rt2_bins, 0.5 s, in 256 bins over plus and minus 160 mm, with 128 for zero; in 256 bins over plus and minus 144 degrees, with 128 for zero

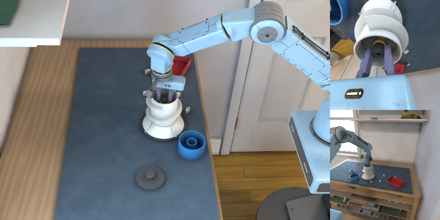R 668 -75 150, 0 0 -100, 98 -22 0, 27. Base. Camera 732 1052 1158, -5 -72 -69, -100 4 4

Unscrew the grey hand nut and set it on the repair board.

0 124 138 131 128 128 183 253 128 128 128
